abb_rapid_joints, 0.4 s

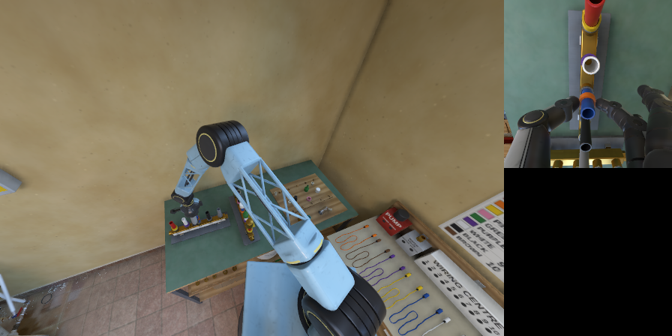R joints -41 61 18 93 -34 30 59, 481 574 148, 3 2 -100, 93 37 4, 26, tips 0 -27 176, 30 94 176, 0 23 178, -30 95 176. Torso joints 731. Base. Head 3 47. Camera 20 208 1102, 68 4 -73, 5 -100 0
MoveAbsJ [-41.3,60.6,17.9,93.4,-34.4,29.7,58.7], vmax, fine, tool0;
g_MoveTo 26.4;
Set_thumb [0.0,-26.8,175.7];
Set_index [30.3,94.3,175.9];
Set_middle [0.0,23.0,177.8];
Set_ring [-30.3,94.8,176.3];
Set_torso [731.3];
Set_base [0.0,0.0,0.0];
Set_head [3.1,47.0];

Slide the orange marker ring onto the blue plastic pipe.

MoveAbsJ [-42.0,63.6,16.9,92.1,-35.9,27.7,59.9], vmax, fine, tool0;
g_MoveTo 11.8;
Set_thumb [0.0,-19.4,173.7];
Set_index [30.3,94.4,175.8];
Set_middle [0.0,12.2,174.5];
Set_ring [-30.3,95.0,176.1];
Set_torso [732.5];
